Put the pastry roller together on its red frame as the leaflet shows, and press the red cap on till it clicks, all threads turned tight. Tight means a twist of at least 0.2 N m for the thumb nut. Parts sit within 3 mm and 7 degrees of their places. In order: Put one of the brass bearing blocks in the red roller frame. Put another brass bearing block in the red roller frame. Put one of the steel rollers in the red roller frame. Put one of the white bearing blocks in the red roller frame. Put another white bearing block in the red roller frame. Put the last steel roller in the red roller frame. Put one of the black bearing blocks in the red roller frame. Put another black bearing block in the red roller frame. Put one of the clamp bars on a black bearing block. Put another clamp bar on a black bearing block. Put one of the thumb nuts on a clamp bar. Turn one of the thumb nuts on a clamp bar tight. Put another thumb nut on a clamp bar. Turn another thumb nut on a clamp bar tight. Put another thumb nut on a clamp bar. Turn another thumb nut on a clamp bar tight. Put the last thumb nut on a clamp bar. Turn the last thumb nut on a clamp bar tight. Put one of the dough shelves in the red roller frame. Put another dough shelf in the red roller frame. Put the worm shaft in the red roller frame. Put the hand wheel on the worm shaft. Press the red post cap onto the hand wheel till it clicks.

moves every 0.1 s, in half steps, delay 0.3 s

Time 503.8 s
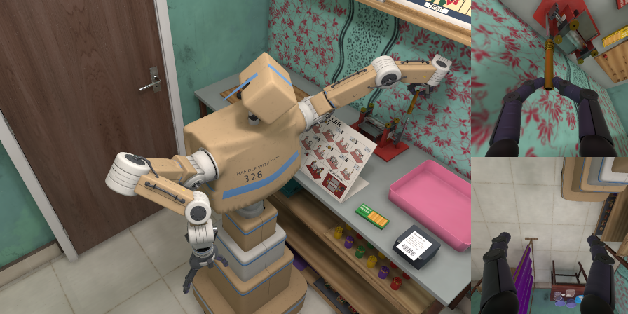C543 R472777411500600500580500560126t500426646i500574647e426682431 L693750614507587549401500515009t500511645i500486646e629692564

L496504502500502500500
L496500502
hold
L496496500
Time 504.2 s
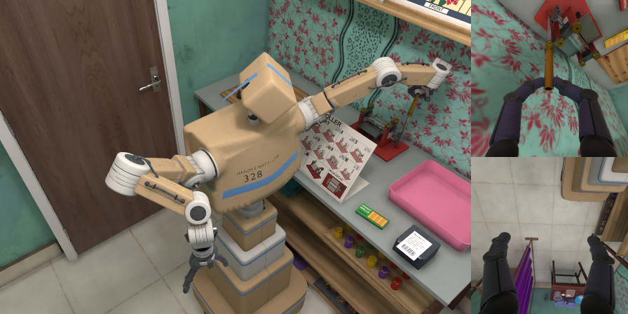C543 R472777411500600500580500560126t500426646i500574647e426682431 L694753614507587549401500515009t500511645i500486646e630692565

hold
hold
L492498501498500496500
L490504503498500494500
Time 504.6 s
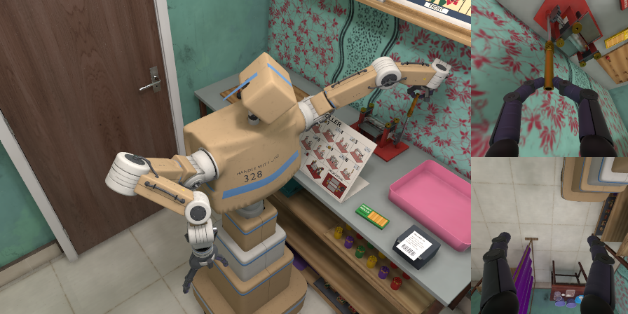C543 R472777411500600500580500560126t500426646i500574647e426682431 L694753614507587549401500516009t500511645i500486646e630692565

L490508503498500494500t500470481i500547465
L492510501
L494510500500500498500
L496506500
